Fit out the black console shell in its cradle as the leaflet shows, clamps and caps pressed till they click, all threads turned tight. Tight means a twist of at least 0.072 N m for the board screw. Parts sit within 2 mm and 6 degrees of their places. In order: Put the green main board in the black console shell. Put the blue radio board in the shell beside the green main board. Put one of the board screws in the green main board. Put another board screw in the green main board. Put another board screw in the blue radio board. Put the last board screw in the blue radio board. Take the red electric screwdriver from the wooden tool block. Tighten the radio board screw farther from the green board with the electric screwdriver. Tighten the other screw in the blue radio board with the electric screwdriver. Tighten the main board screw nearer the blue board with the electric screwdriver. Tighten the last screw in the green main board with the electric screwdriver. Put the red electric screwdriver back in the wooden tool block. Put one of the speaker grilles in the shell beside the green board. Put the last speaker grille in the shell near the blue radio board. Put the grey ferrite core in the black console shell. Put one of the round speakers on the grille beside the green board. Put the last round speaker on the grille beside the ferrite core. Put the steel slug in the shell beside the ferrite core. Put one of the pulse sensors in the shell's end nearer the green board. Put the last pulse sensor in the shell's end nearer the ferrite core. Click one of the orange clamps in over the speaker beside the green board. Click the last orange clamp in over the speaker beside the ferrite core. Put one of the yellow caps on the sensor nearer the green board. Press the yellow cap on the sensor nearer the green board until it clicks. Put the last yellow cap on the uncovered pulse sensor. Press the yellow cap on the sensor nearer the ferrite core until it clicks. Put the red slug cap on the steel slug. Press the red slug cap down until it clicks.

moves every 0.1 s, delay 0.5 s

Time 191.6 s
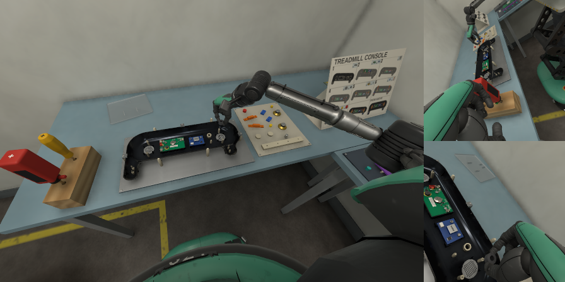C552 R514608359500600500434501575006t515532624i515561626m507544565r490542558l478541552e602563297 L373576278500600500413500451015t517475607i517432608m506457574r490459566l479461559e383517195 E485547

hold
hold
hold
hold
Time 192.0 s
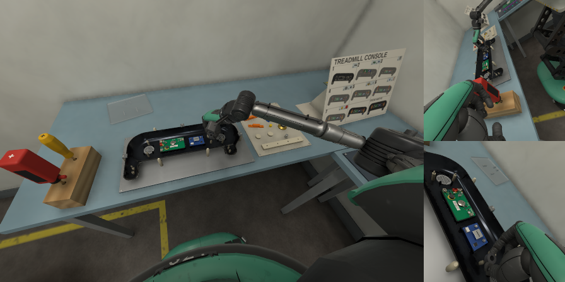C552 R506619352500600499431501572006t515532624i515562626m507544565r490542558l478541552e599568297 L373576278500600500413500451015t517475607i517432608m506457574r490459566l479461559e383517195 E485547

R500501499501500501500
R501503499
R501503499501501501500
R500504500
R500506500
R500508500
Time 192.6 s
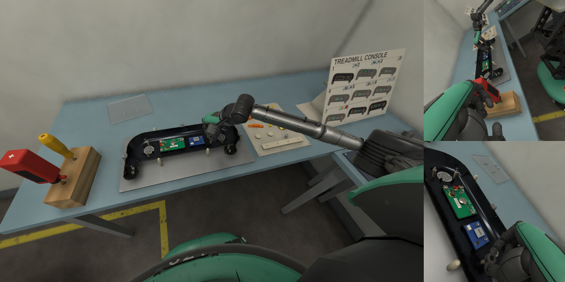C552 R507620352500600499431501572006t515532625i516562626m507544567r490542560l479541554e599568297 L373576279500600500413500451015t517475607i517432608m506457574r490459566l479461559e383517195 E485547

R500508500
R500508500
R500507500
R500505499
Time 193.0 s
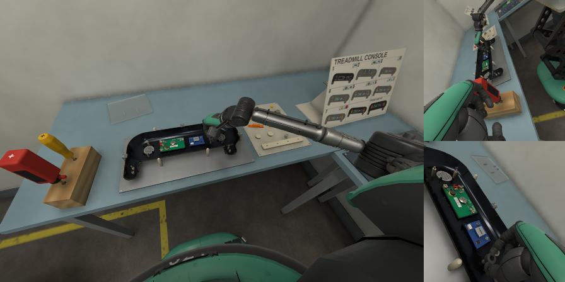C552 R507621352499600501432499573006t515532625i516562626m507544567r490542560l479541554e600569296 L373576279500600500413500451015t517475607i517432608m506457574r490459566l479461559e383517195 E485547

hold
hold
hold
R501500501t500502499i500497499
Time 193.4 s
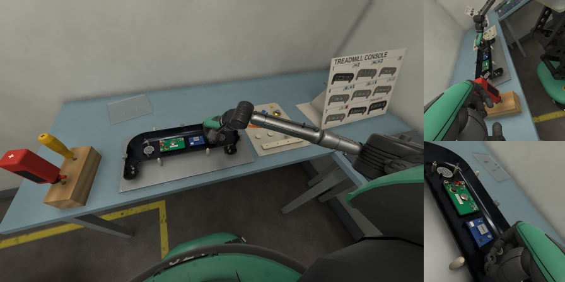C552 R507625352499600500432499573006t515532625i516562626m507544567r490542560l479541554e599571295 L373576279500600500413500451015t517475607i517432608m506457574r490459566l479461559e383517195 E485547

Rt501500500i500499500
R500500500t500499500i500501500
Rt500499500i500502500
Rt500498500i500503500
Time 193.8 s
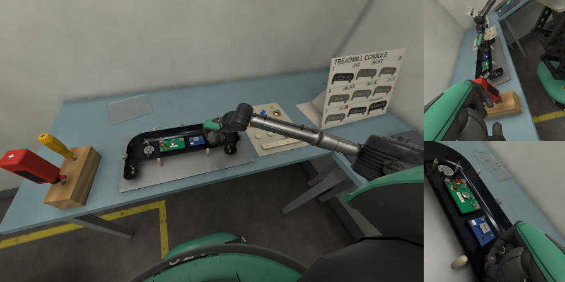C552 R507626352499600500432499573006t515532625i516562626m507544567r490542560l479541554e599571295 L373576279500600500413500451015t517475607i517432608m506457574r490459566l479461559e383517195 E485547

Rt500497500i500503500
Rt500494500i500504500m500500502r500500502l500500502
Rt500494500r500498503l500498503
Rt500494500i499501499m500501503r500499504
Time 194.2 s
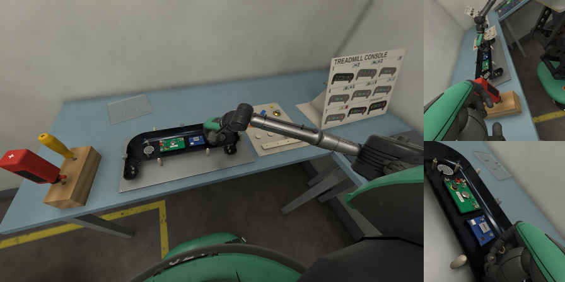C552 R507627352499600500432499573008t515531625i516563626m507544567r490542560l479541554e599571295 L373576279500600500413500451015t517475607i517432608m506457574r490459566l479461559e383517195 E485547

Rt500495500m500500502r500498503l501499503
R501499500t500495500m500500502r500500502
R501498500m500500502r500500502
R500496499m500500502r500500502l500500501
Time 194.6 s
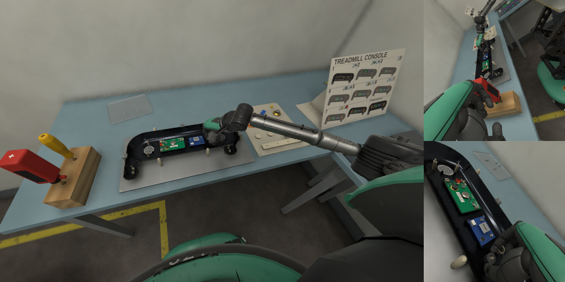C552 R507626352499600501432499573011t515529624i516566626m507544568r490542560l479541554e599571295 L373576279500600500413500451015t517475607i517432608m506457574r490459566l479461559e383517195 E485547

R500494499m500500502l500500501
R500485500t500502500
R500472500t500503500m499500502
R508464503t500504500
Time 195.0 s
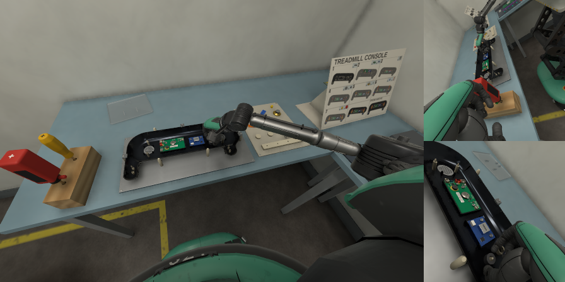C552 R507626352499600500432499573015t515526624i515567625m507544570r490540564l479539558e599571295 L373576279500600500413500451015t517475607i517432608m506457574r490459566l479461559e383517195 E485547

R521462507m500499501
R535471510
R545486514500499500500
R551497516
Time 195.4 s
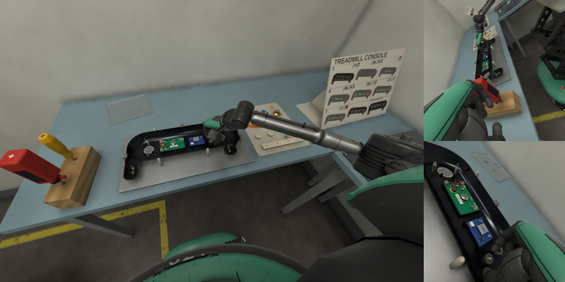C552 R507623352499600500432499573018t515523624i515567625m507544573r490540566l479539559e600570295 L373576279500600500413500451015t517475607i517432608m506457574r490459566l479461559e383517195 E485547

R553500517
R552500516
R552500516499500499500
R552500516
